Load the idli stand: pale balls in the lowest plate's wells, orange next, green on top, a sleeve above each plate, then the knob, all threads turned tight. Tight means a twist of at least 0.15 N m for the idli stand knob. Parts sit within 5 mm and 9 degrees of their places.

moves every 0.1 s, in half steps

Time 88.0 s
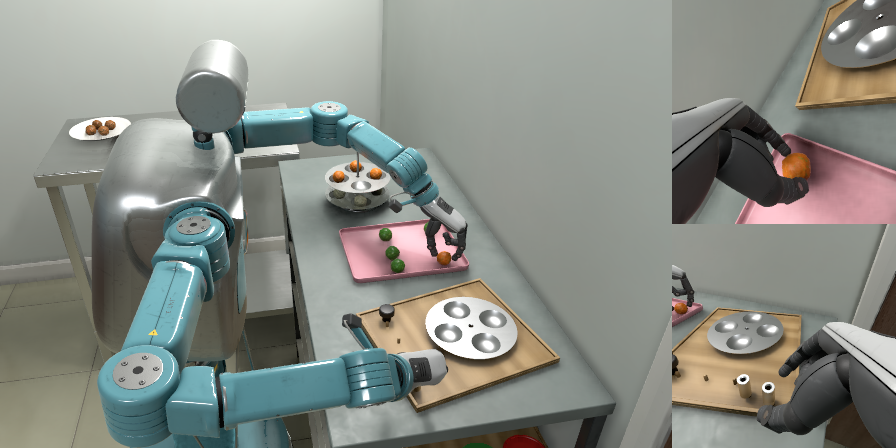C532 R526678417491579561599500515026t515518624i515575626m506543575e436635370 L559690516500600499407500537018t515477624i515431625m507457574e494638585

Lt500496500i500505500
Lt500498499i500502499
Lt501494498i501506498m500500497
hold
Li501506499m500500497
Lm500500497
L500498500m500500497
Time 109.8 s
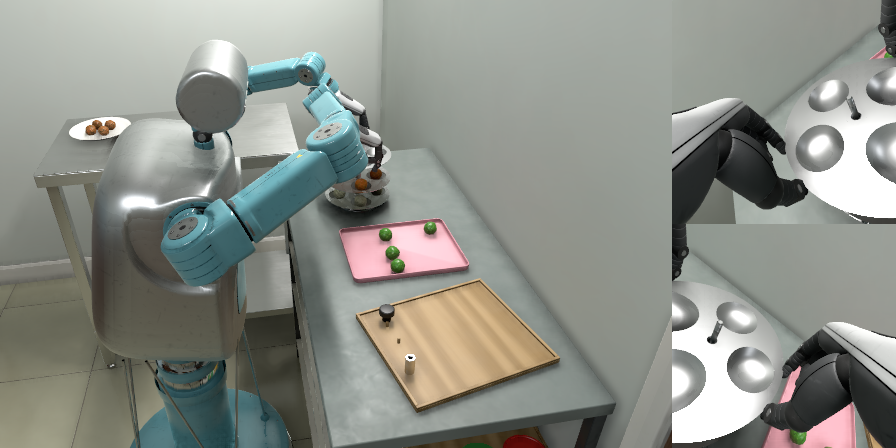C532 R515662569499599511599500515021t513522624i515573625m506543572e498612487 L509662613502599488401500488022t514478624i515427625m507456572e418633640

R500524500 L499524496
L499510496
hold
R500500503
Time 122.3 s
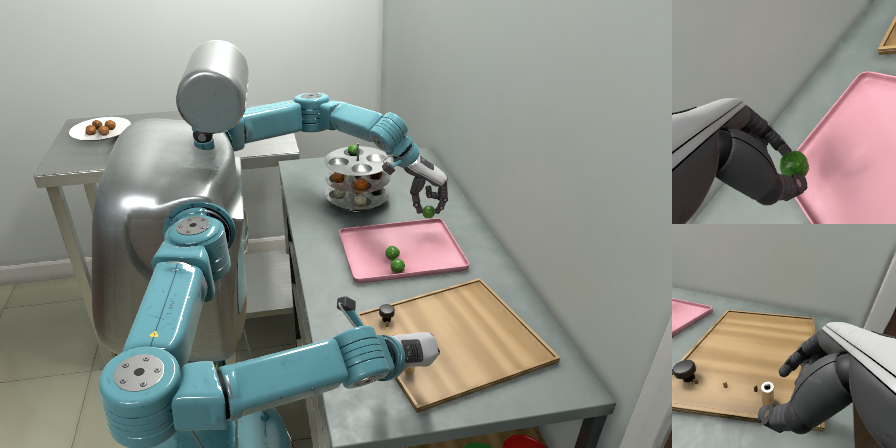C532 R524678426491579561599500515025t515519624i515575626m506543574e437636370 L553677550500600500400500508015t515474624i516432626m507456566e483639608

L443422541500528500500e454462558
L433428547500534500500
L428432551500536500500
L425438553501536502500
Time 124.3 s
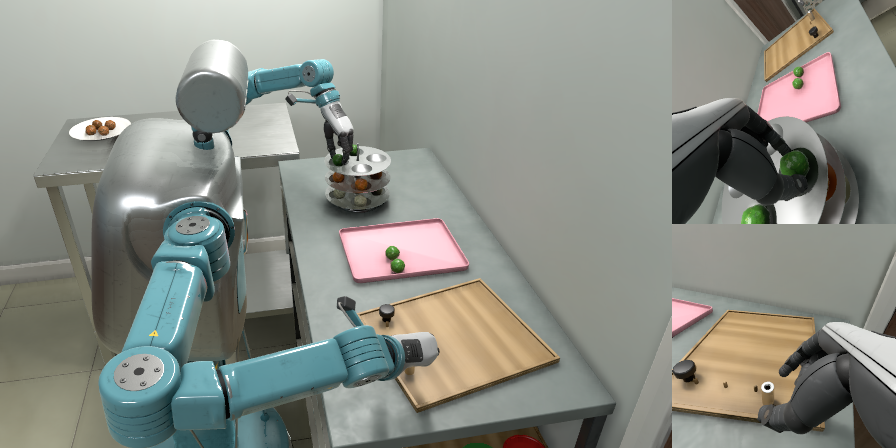C532 R524678426491579561599500515025t515519624i515575626m506543574e437636370 L500662588500600500437500578016t516474624i516432626m507455565e426634640

hold
L500498500t501495499i500505499
L500496500t500498500i500502500
L500494500t500501500i500499500
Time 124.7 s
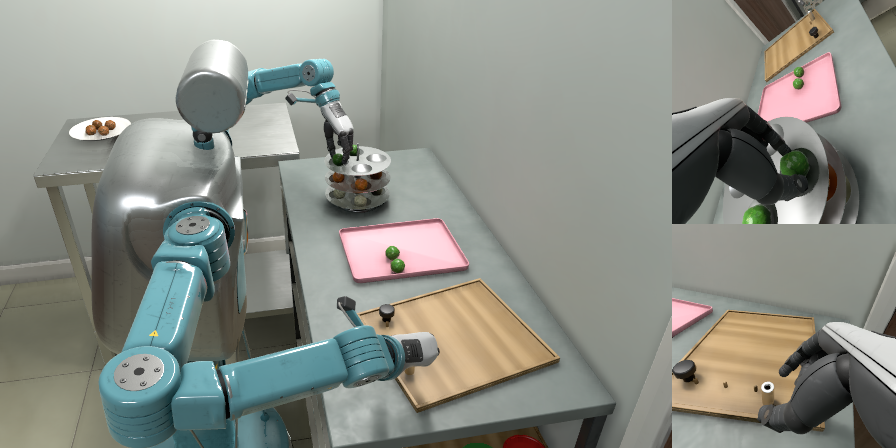C532 R524678426491579561599500515025t515519624i515575626m506543574e437636370 L500662588500600500437500578017t516475625i515432626m507455565e426634640

L500492500t500501500
L500482500t500502500i501498500
L502470496t500502500i500498500
L509460477500498500500t500505500i500494500m500501503
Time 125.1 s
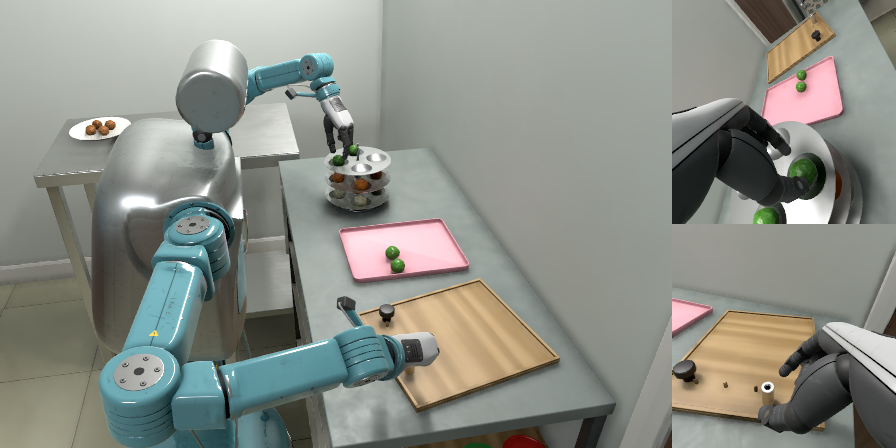C532 R524678427491579561599500515025t515519624i515575626m506543574e437636370 L500657587500600500437500578020t516477625i516429626m507455565e428633640

L520462455500494500500t500509500i500491500m500501505e549488494
L530492432500490500500i500493500m500501507
L535522417502486499500m500500506
L536540411500486500500
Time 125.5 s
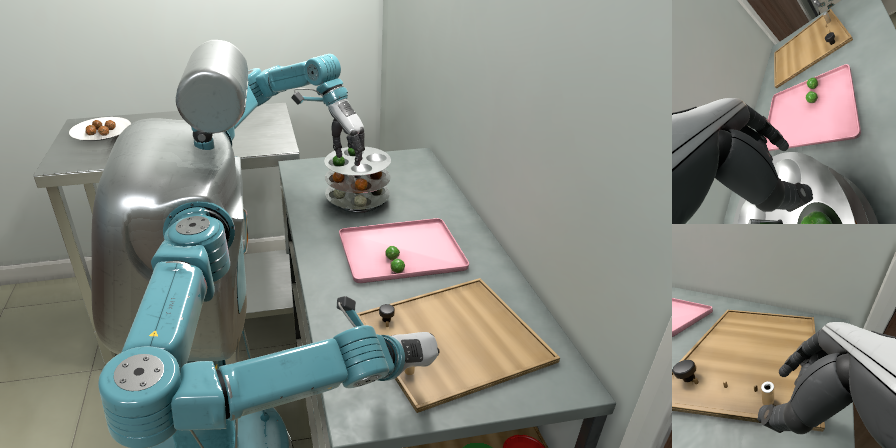C532 R524678426491579561599500515025t515519624i515575626m506543574e437636370 L506657573500600501431499572031t515485625i516421626m507456572e440632638

L538542410499486498500m500500502
L538542410499486498500
L538542410499486498500e582506459
L539542412499486498500e580508456
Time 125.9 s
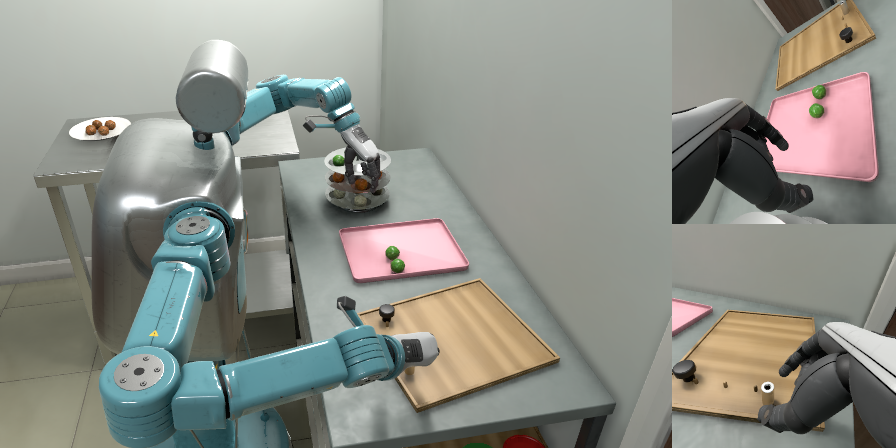C532 R524678426491579561599500515025t515519624i515575626m506543574e437636370 L514666554500600500424500565032t516486625i516421626m507456574e457634631

L539542412499486498500e581510447
L539542412500486500500e580514440
L537542413500486500500e575516434
L536540414500486500500e568518429
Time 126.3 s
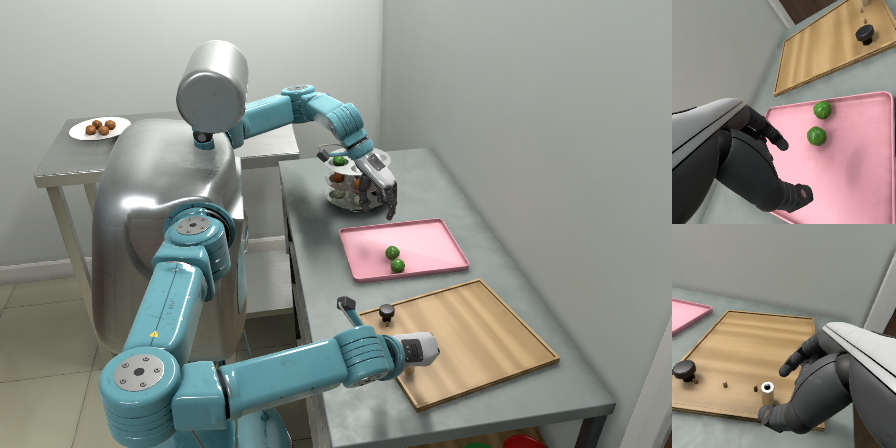C532 R524678426491579561599500515025t515519624i515575626m506543574e437636370 L522675535499600500418499557032t516486625i516421626m507456574e474637618

L534538421499488498500e558518432
L526528440499490498500
L517520463
L509508482
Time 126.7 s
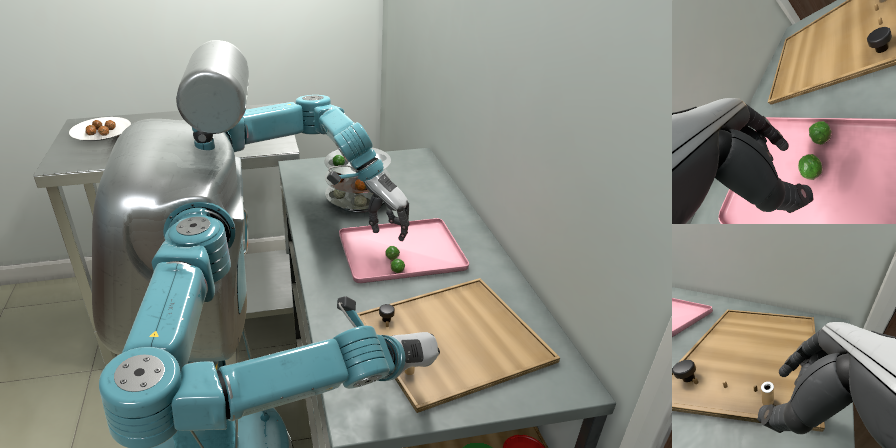C532 R524678426491579561599500515025t515519624i515575626m506543574e437636370 L527680524499600500415500552032t516486625i516421626m507456574e483640607

L502502493502498499500
L500500500
hold
hold
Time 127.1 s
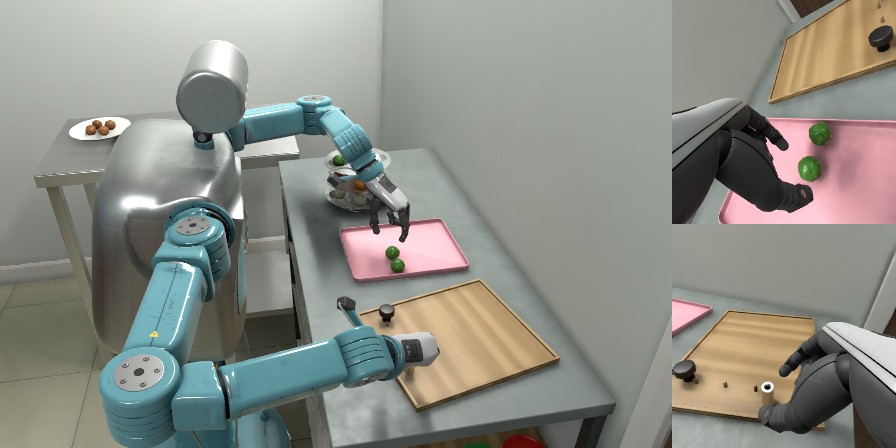C532 R524678426491579561599500515025t515519624i515575626m506543574e437636370 L527680524500600501414500552032t516486625i516421626m507456574e484640606

L507510496t500495500i500505500
L515524493
L515536493t500495500i500506500
L509542495t499496500i499506500
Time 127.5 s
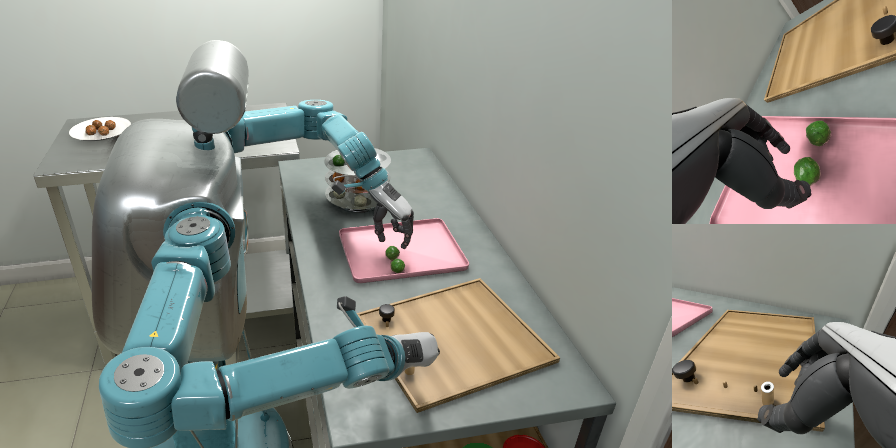C532 R525678426491579561599500515025t515519624i515575626m506543574e437636370 L530685523500600501414500552024t516481625i516427626m507456574e485642604

L504540499t499496500i499506500
L501536502t500495500i500507500
L500520500499500498500t500495500i500507500
Lt500495500i500507500
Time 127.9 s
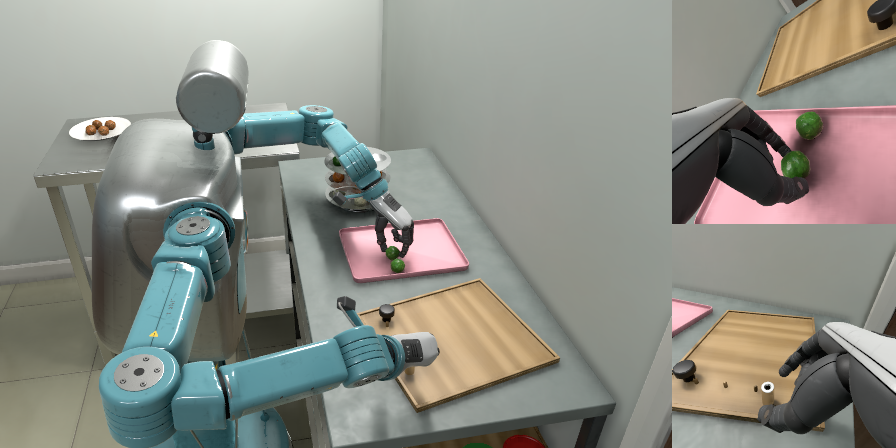C532 R524678426491579561599500515025t515519624i515575626m506543574e437636370 L530691522500600500414500552017t515477625i515433626m507456574e484646604

L500502500t501496499i501505498
Lt501493498i502508497m500500497
hold
Lm500500497
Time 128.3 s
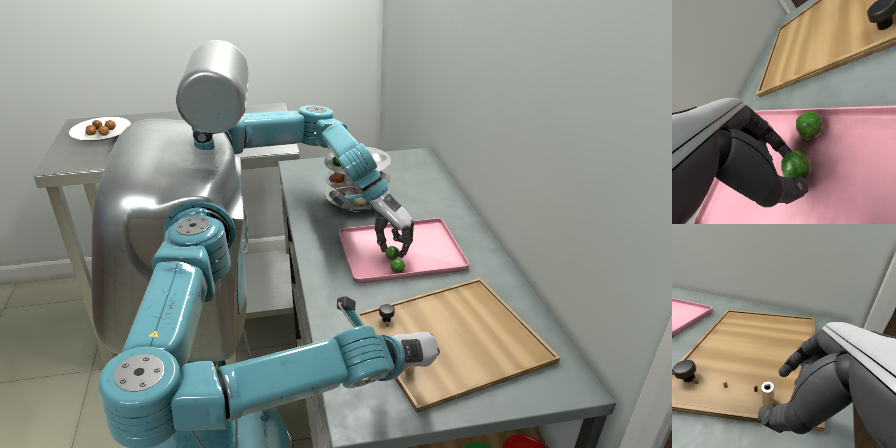C532 R524678426491579561599500515025t515519624i515575626m506543574e437636370 L530691522500600500414500552016t515477624i516435625m507456571e484647604

Lm500500497
L500498500
L500486500m500500497
L500468503
L497442513m500500497
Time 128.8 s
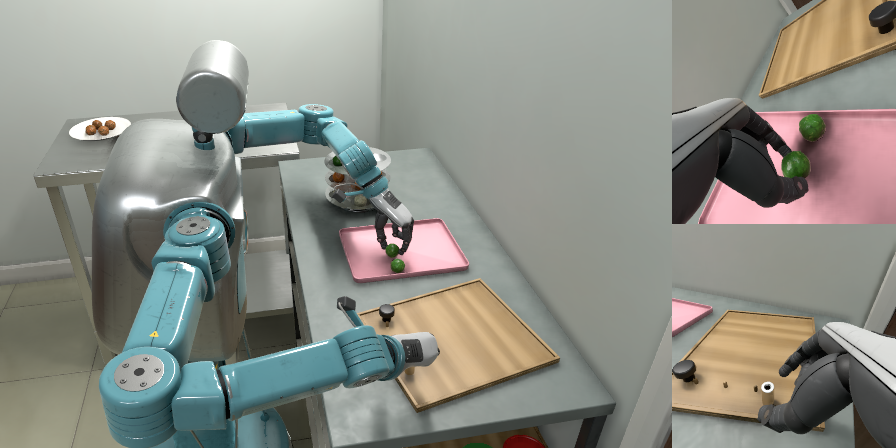C532 R525678426491579561599500515025t515519624i515575626m506543574e437636370 L530689523500600500414500552016t515477624i516435625m507456568e484645604

L496426529e489454524
L491426556e473454543
L489436578e457464558
L488448593e445476565
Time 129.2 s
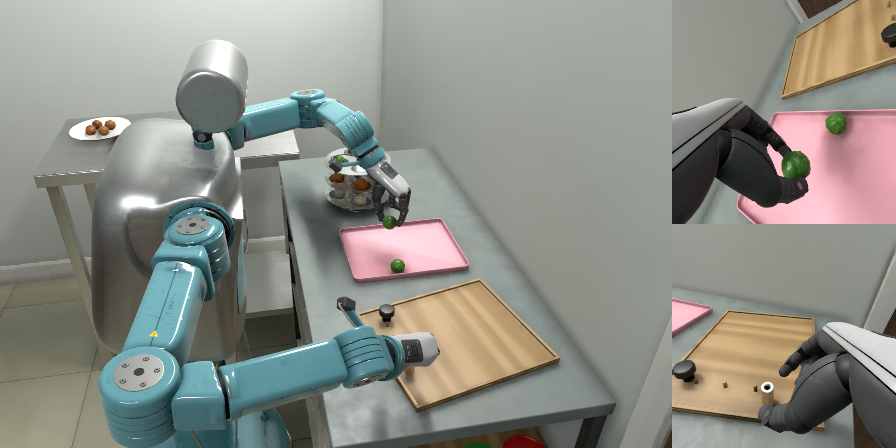C532 R524678426491579561599500515025t515519624i515575626m506543574e437636370 L529675531501600500414501552016t515477624i516435625m507456565e479637613

L487454595e439480565
L489456597
L491458600
L494462600
